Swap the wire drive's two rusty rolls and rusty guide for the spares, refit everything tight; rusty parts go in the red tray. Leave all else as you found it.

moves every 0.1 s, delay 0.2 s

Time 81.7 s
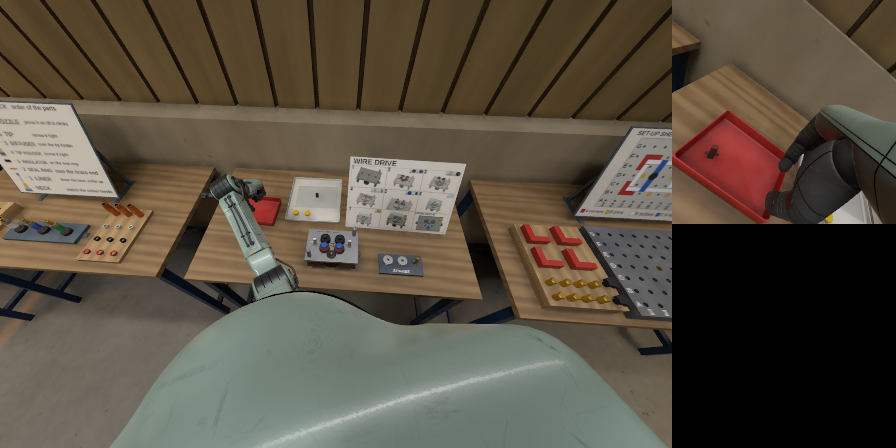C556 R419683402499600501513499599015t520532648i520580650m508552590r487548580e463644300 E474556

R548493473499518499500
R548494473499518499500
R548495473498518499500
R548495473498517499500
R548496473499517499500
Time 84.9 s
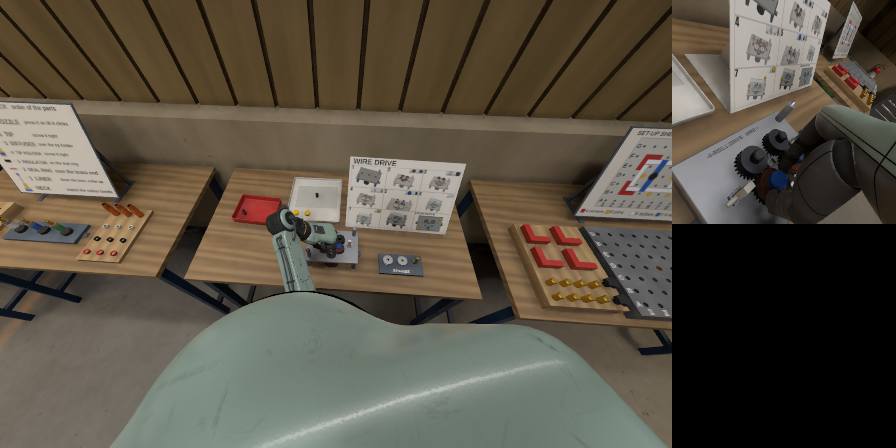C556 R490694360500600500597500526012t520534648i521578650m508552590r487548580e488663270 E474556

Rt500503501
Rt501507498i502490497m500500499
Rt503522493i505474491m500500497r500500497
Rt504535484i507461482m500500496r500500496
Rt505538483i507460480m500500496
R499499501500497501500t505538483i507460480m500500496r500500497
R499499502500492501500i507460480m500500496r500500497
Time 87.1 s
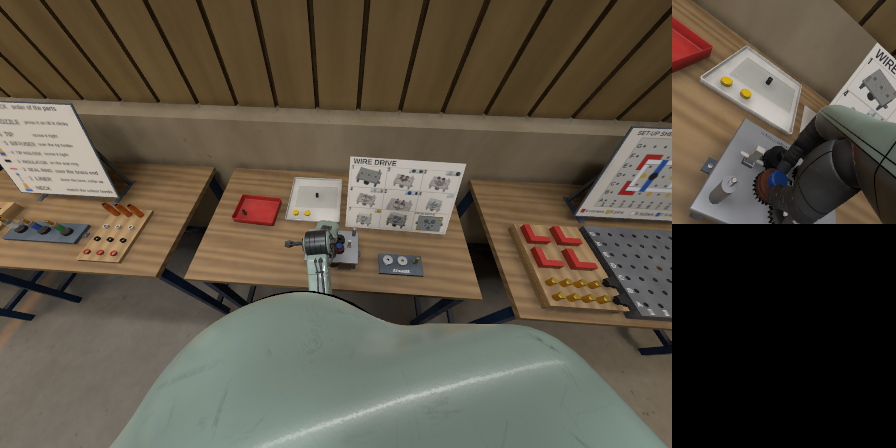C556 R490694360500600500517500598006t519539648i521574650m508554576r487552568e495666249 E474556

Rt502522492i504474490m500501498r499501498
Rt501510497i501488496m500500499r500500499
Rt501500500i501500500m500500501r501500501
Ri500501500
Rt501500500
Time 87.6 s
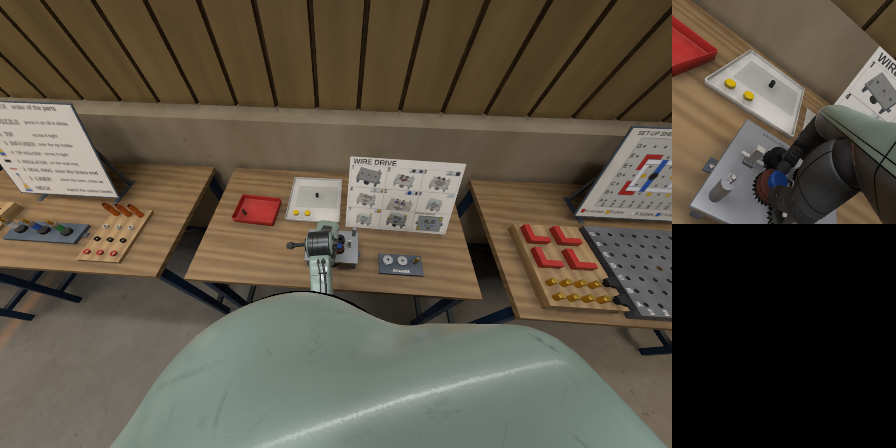C556 R490694360500600501516499599007t518537648i521574650m508554575r486553566e495666248 E474556

Ri500500499
Rt500499500i500501500
Rt500498500i500502500
Rt500498499i499502500
R500500499500510500500i499500500
R500501499499523500500t501499500m500498504r500498505
R499501500499530500500i500499500m500499504r500498506
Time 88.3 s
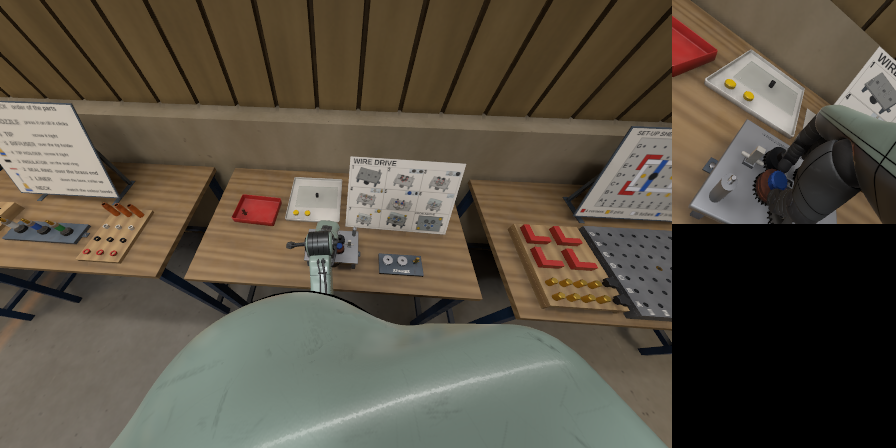C556 R490694360500600501516500599013t518534648i521578650m508554576r487552568e495666248 E474556

R499500500500533499500t501500501i500501500m500499509r500499506
R500500500500535499500r500499506
R500500500499536500500m500500504r500498505
R498500499499534500500i500499500m500500503r500498504
R494500495499521499500i500499500
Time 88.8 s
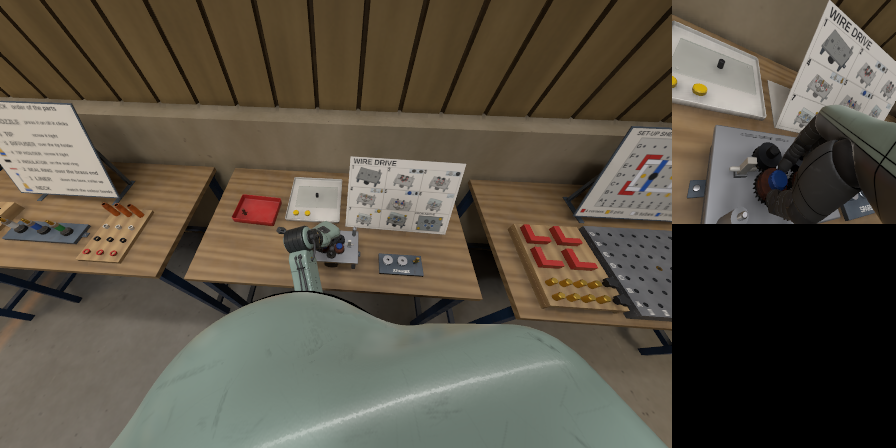C556 R490694360500600501565500576013t519533648i520579650m508552584r487550575e494666255 E474556

R491500492m499500503
R492500497m499500503
R492500503
R491500506i501490498
R493501509i501488498
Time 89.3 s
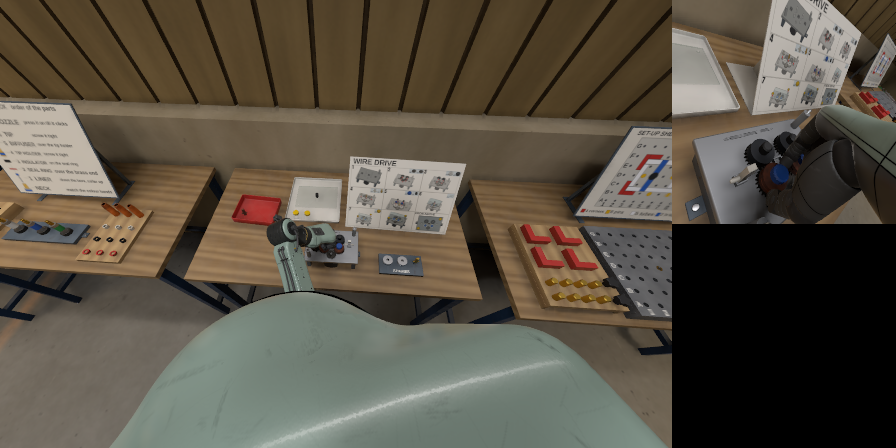C556 R487694358500600501586499551016t519534648i520586651m508552589r487548579e490665262 E474556

R508501514i501487497
R522500514i501489497
R519500504i500499499r500500501
R509500494i499504501
R506501489
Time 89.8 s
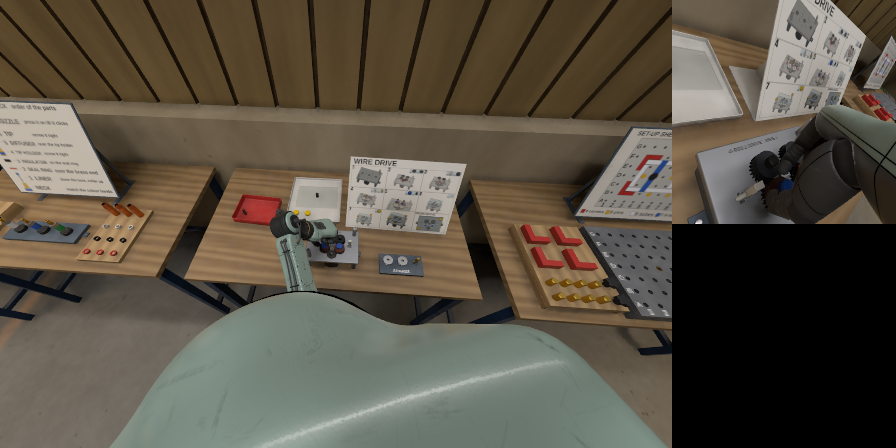C556 R491694364500600500586500551011t520533648i521574649m508552590r487548579e490664267 E474556

R507501488t495506499
R510500489t493507499
R508500490t492510498
R493501486500500500500t494512498
R478501485t498510498
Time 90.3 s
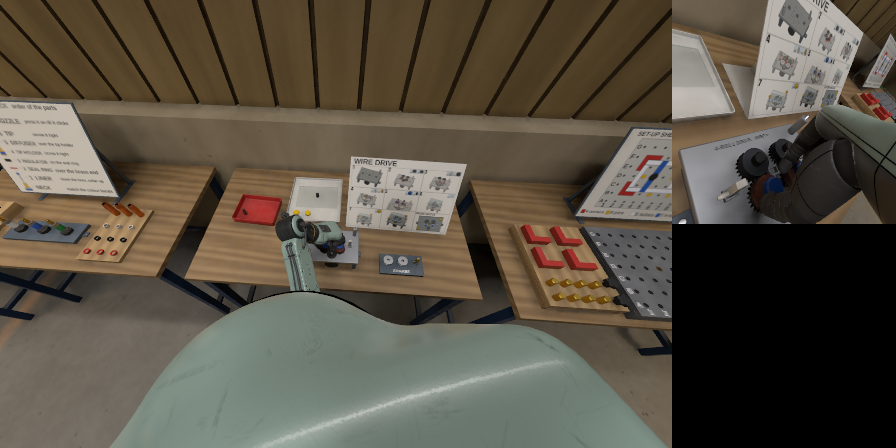C556 R494694360500600500586500551019t522526650i521578650m508552590r487548580e492665263 E474556

R481500495t501501500
R491501506t503497501
R494501511t503496501
R491501512i501493499
R488501510i501490499
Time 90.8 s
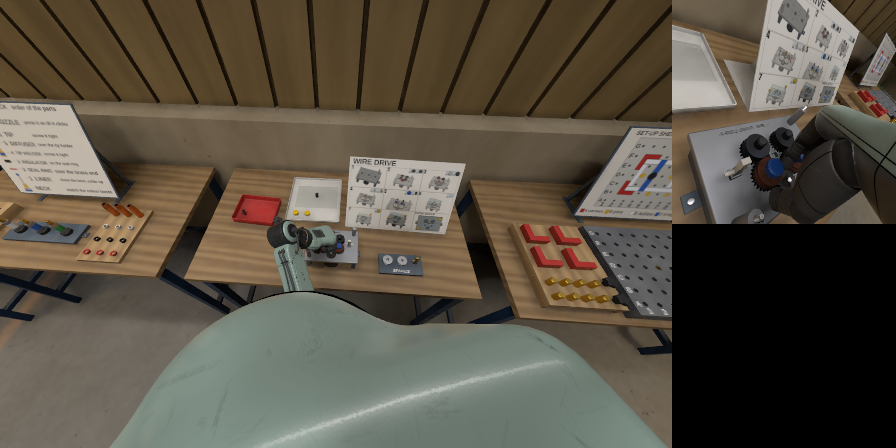C556 R488694357500600500586499550014t518536648i519585651m508552590r487548580e490665262 E474556

R491500509t500499500i502488499
R508500513i502487498
R523500514i501488498
R520501505i500498499
R509501494i499504501
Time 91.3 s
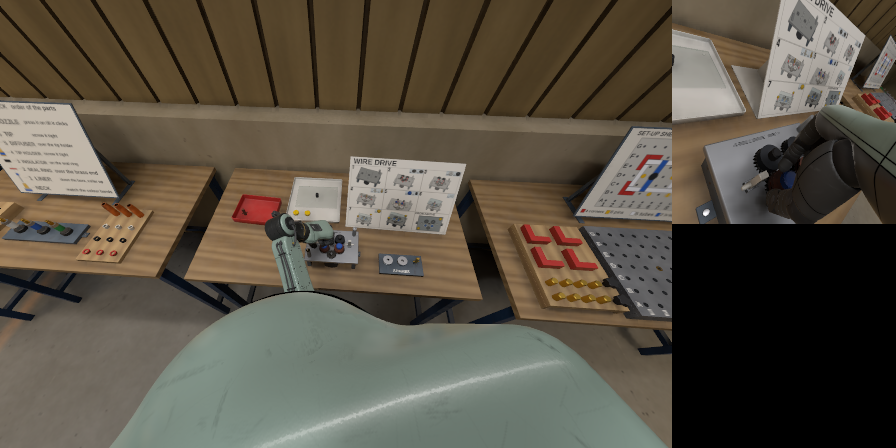C556 R487694363500600500586500551011t519534649i521577650m508552590r487548580e490664266 E474556

R506501489i499505501
R507501488t495506499i499504501
R510501489
R508500490t494510498
R493500487t495511498i500501500
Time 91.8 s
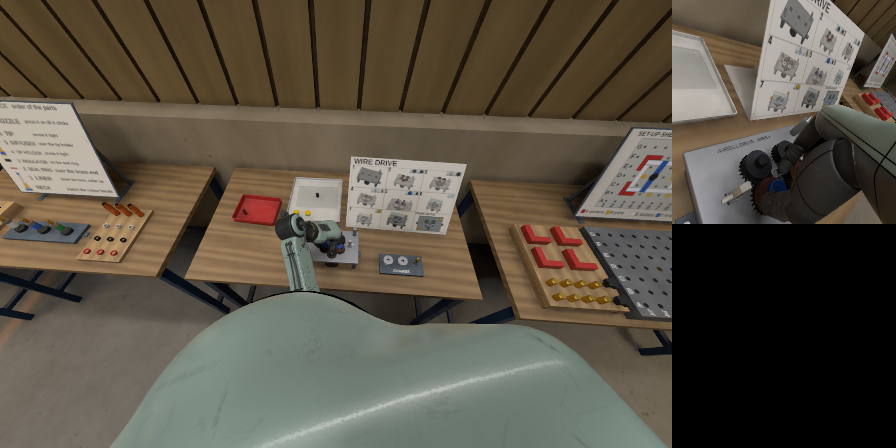C556 R493694361499600500586500551018t524527650i521577650m508552590r487548580e492664264 E474556

R478500486t498510498
R481501495t501501500
R491501505t503497501
R494501511
R492501512t501497500i501492498
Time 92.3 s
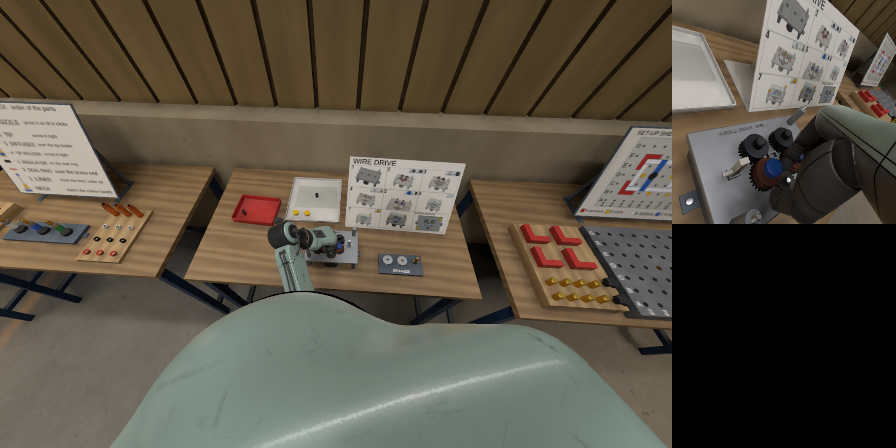C556 R489694356500600501586499551011t517538648i520584651m508552590r487548580e491665260 E474556

R488501510i501490498
R491500509t500499500i502488498
R508500513i502486497
R523500514i501488498
R520500505i500498500
